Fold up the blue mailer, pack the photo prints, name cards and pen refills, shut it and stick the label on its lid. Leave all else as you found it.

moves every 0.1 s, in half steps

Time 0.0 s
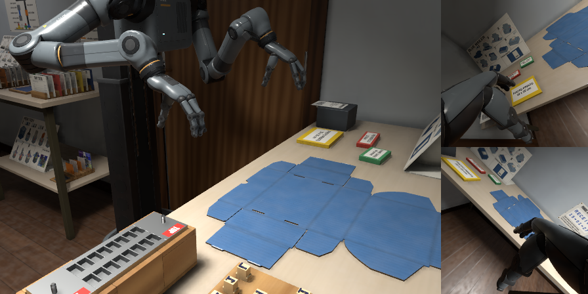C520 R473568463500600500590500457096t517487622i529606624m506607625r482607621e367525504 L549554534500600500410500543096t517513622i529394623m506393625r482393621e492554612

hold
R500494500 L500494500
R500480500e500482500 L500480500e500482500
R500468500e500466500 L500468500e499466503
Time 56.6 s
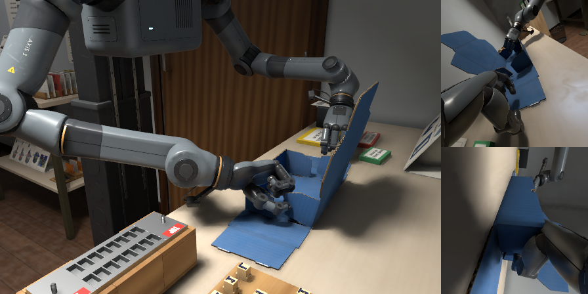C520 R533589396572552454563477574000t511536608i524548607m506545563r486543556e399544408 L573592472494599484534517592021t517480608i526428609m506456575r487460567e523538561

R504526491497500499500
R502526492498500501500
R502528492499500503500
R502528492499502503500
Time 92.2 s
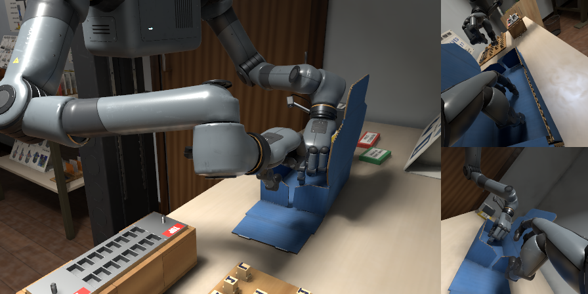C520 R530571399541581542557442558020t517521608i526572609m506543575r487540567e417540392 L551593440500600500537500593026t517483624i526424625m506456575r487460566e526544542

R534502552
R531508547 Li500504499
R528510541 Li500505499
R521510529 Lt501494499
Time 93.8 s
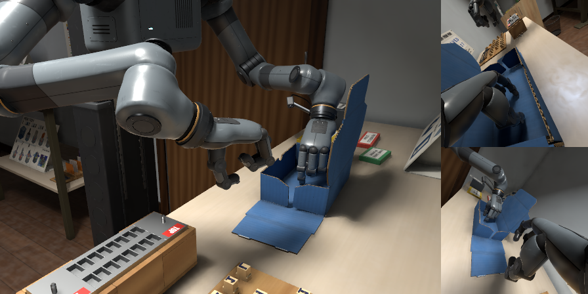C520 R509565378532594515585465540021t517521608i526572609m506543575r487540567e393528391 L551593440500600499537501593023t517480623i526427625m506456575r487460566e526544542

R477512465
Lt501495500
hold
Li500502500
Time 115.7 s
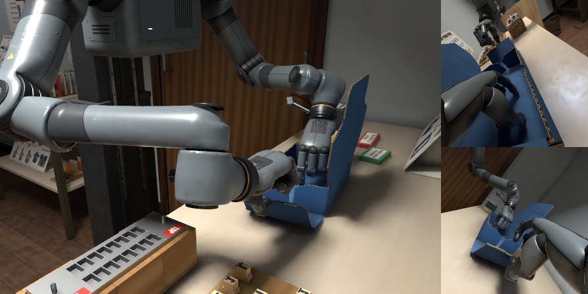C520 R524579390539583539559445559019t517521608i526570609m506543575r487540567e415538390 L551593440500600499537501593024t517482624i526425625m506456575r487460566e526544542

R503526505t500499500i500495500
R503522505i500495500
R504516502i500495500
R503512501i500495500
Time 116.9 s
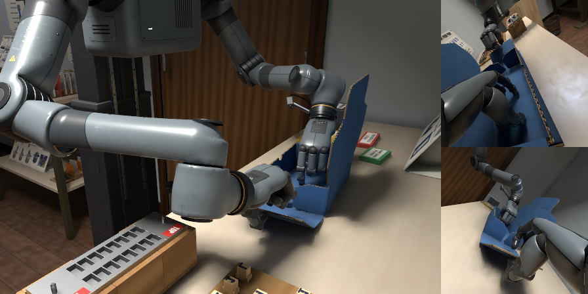C520 R523585389538584537560446559011t517520608i524552609m506543575r487540567e415539391 L551593440500600500537500593024t517482623i526425625m506456575r487460566e526544542

R501502497t501518494i499488490m500500497r500500497
Rt502521492i499485488m500500497r500500497
Rt502515494i499490493m500500497r500500497
Rt503518492i499485491m500500497r500500497
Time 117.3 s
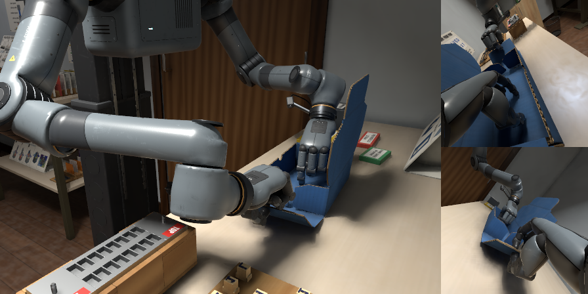C520 R523585389538584537560446559000t518530606i524546604m506544572r487540564e415539391 L551593440500600499537501593025t517482623i526426625m506456575r487460566e526544542

Rt503519491i499484489m500500497r500500497
Rt503521490i499482487m500500497r500500497
Rt503522488i499482485m500500497 Lt500500501
R503502498499500503500m500500497r500501497 Li500499500
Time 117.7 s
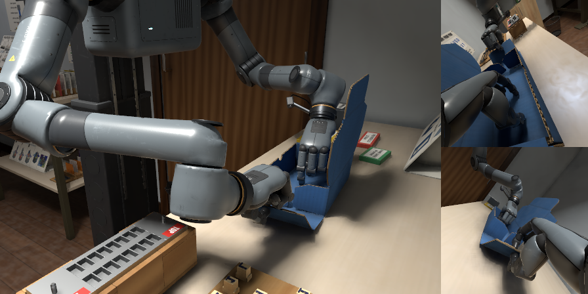C520 R522585389539584538560446559000t517531608i524546606m506544567r487541559e415539391 L551593440500600499537501593024t517482623i526426625m506456575r487460566e526544542

hold
R504498500m500501498
R508490507m500501498r500501499
R511482512492500507500e494486485
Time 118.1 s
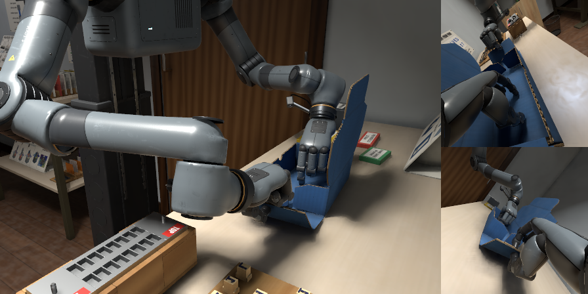C520 R523584390538585537561447559000t517531608i524546607m506545564r487542557e415539391 L551593440500600499537500593024t517481624i526425625m506456575r487460566e526544542

R515476514484500516500
R513476515480500521500 Li500501500
R513480515481500520500
R513484515483500519500
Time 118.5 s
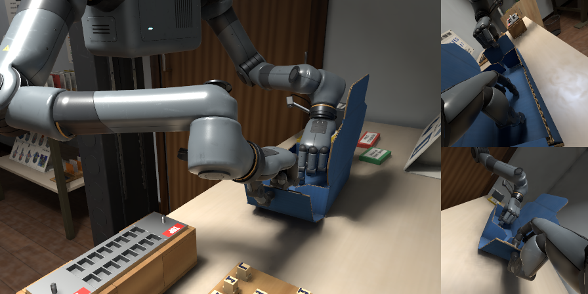C520 R525579393527593526566462565000t517532608i524546607m506545564r486542557e414534386 L551593440500600500537500593024t517481624i526425625m506456575r487460566e526544542

R512484514484500516500 Lt500501500
R513486515484500516500
R513488515484500516500
R513488515484500516500
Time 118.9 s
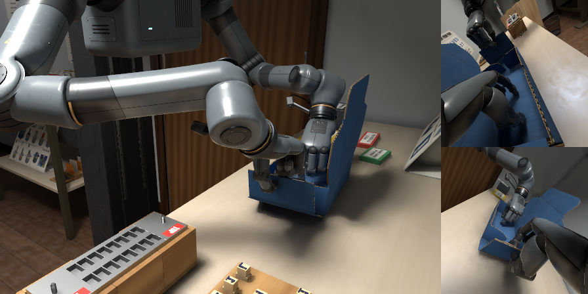C520 R527577396517597516570476568000t517532608i524545607m506545564r486542557e417531382 L551593440500600499537500593024t517482624i526426625m506456575r487460566e526544542

R513488515486500515500t504521489i499482483r500501500
R514488517487500517500
R515490519485500518500
R516492521482500517500
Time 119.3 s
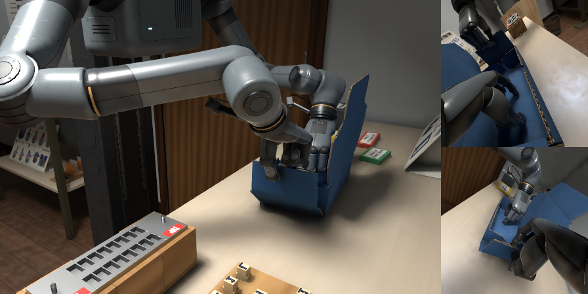C520 R529574400504600504572494569000t517532608i524545607m506545564r486543557e423529379 L551593440500600499537500593024t517482624i526426625m506456575r487460566e526544542

R517492522482500517500
R519492526485500518500
R524492534486500515500
R527494540490500510500
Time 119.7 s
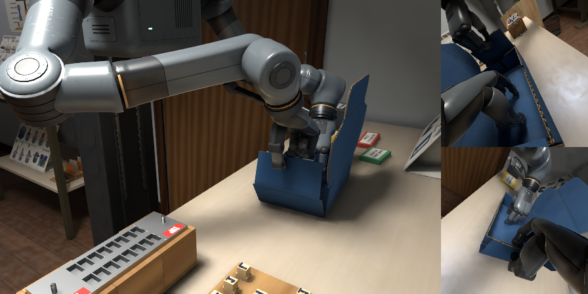C520 R531572404493600494572509569000t517532608i524545607m506545564r486543557e433528378 L551593440500600499537500593024t517482624i526426625m506456575r487460566e526544542

R528498541 Lt501500500
R527504540
R525510536
R518514524i499482481
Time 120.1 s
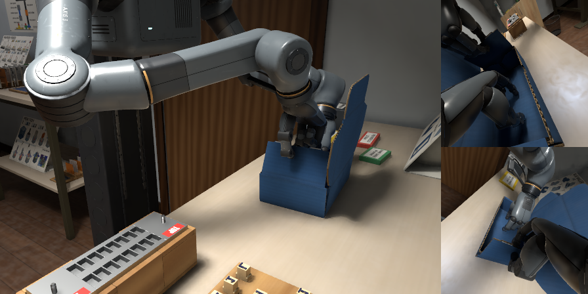C520 R537570414490599489571514569000t517531608i524545607m506545564r486544557e441529380 L551593440501600499537501593024t517482623i526426625m506456575r487460566e526544542

hold
hold
Rt505521490i499482483 Lt501499500
R503510498t502510496i499491492
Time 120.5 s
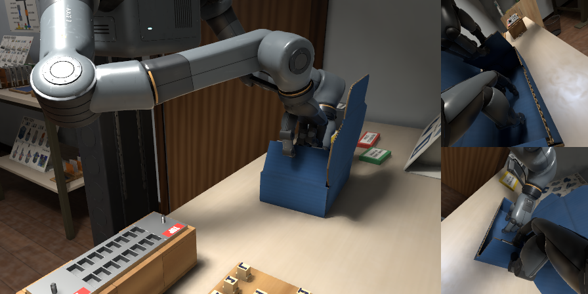C520 R538570415490599489571515569000t516531608i524545607m506545564r486544557e442529381 L551593440501600499537501593024t517482623i526426625m506456575r487460566e526544542

R501506495t500499500i500499500
R494502482i500501500
R485498470504500500500t500498500i500502501
R477496456511500491500t500498500i500502501r500500501 Li500502501
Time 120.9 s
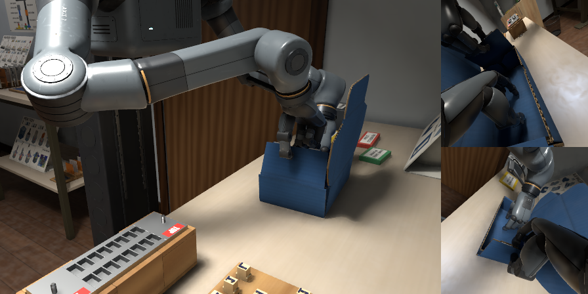C520 R535569411491599491571513569000t516529608i524547608m506545564r486543557e439528379 L551593440500600499537501593024t517482623i526425625m506456575r487460566e526544542

R475496452519500485500t500497500i500503501
R475496457523500480500t500492500i501514501m500499505r500499504
R481496463525500476500t501488500i502520500m500500506r500498506
R482496464524500474500t501489500i502520500m500500506r500498507 Li500501500
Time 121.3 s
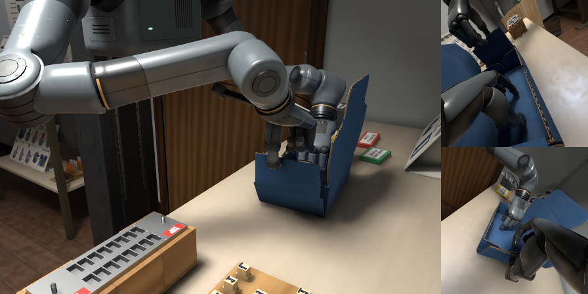C520 R530568402508599508571489569019t517518608i525563609m506544569r487542562e425528379 L551593440500600498537502593024t517482623i526426626m506456575r487460566e526544543

R481494463525500476500i501513500m500500506
R477482456525500476500m500500505r500499503 Lt501498501
R471472445524502477500
R460480438518512483500t500501500
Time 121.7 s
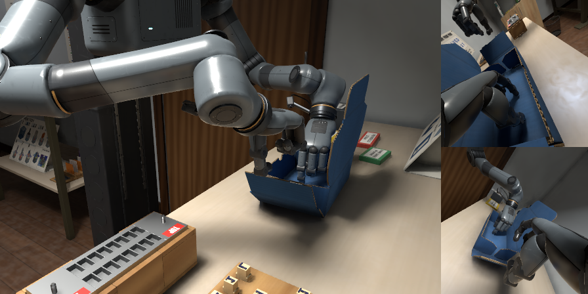C520 R526564394524594523568467566028t517514608i526572609m506544574r487540566e413529381 L551593440500600499537501593024t517482624i526426625m506456575r487460566e526544542

R449494435511522491500t500503500m500500501r500500501 Li500501499
R442508436502530499500t500504500 L501524506
R443516438499534505500t500504500
R444520440497534506500t500503500 Lt500499500
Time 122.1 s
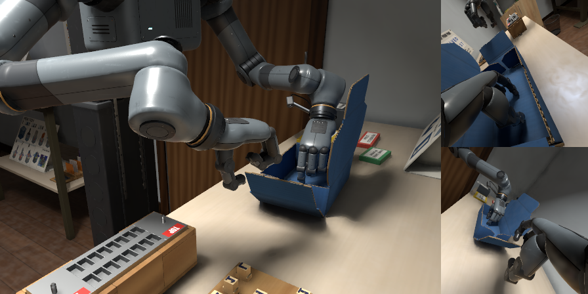C520 R512564379532593519580463547023t517518608i526572609m506544575r487540567e398526386 L551593440501600500537500593023t517481624i526426625m506456575r487460566e526544542

R449518444497532506500
R468512465498520504500
hold
hold
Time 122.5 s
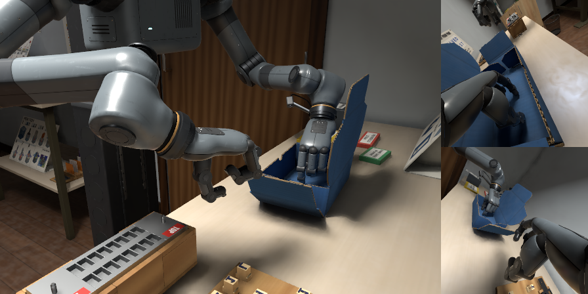C520 R505566373532594514586465537022t517520608i526572609m506544575r487540567e390524389 L551593440501600500537500593023t517481624i526426624m506456575r487460566e526544542

Lt500499500i500501501
R503502498
hold
Ri500501502 Lt499499499
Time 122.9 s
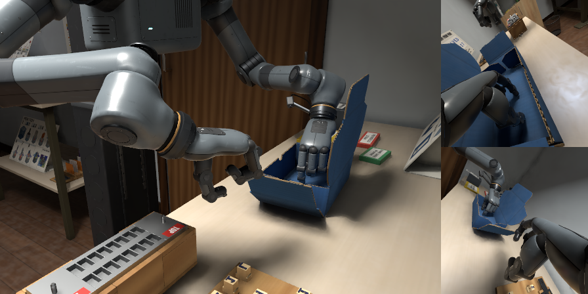C520 R506566373532594514586465537022t517520608i526572609m506544575r487540567e390524389 L551593440500600499537501593023t517481624i526427625m506456575r487460566e526544542

Rt500496507i501508510
Rt499484514i501520515
Rt500473513i502525511 Li500499500
Rt501475506i502519504
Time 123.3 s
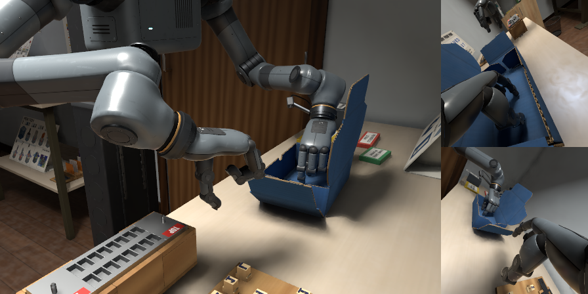C520 R506566373532594514586465537056t516498623i528597625m506544575r487540567e390524389 L551593440500600499537501593024t517482623i526427625m506456575r487460566e526544542

Rt501485500
Rt500493499i500506499 Lt499499501
hold
Rt500498500
hold
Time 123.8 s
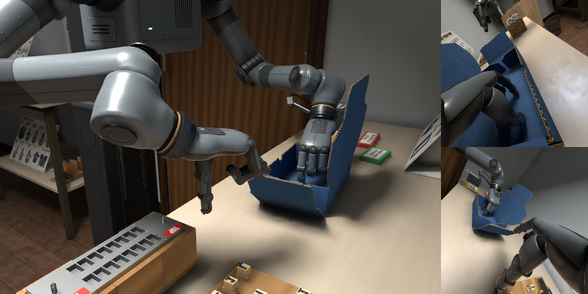C520 R506566373532594514586465537071t517488622i529606624m506544575r487540567e390524389 L551593440500600499537501593023t517481623i526426625m506456575r487460566e526544542

R516498512502502499500t500505501i500494501
R539492535503502494500t500511502i499489502
R542490541504502491500t500515502i499487501 Li500499501
R524494521t500511501i499488500
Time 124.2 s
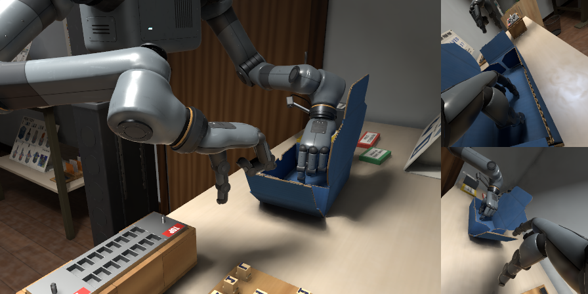C520 R511565378536592515585461536057t517496624i528595625m506544575r487540567e392526390 L551593440500600499537500593023t517481624i526426625m506456575r487460566e526544542

R509510504i499490500
R503532498i499489500
R502546496t500503498i499489500 Lt499500500
R502548499t500508499i500496500
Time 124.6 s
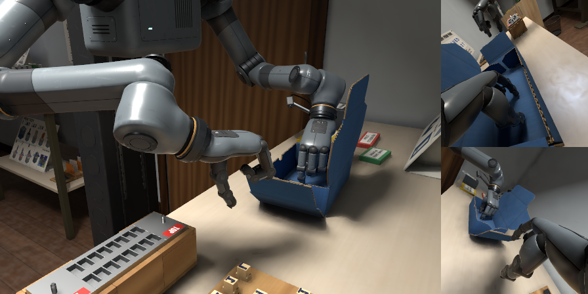C520 R512569379536592515585461535044t517503624i527582625m506544575r487540567e393528391 L551593440500600499537501593023t517481624i526427625m506456575r487460566e526544542

R502548499t500510500i500496500 Li500498500
R502548499t500499500
R511538512501500497500t500507500i499488498m500500499r500500499
R527522535504500491500t499500500i500499500m500499500r500499500
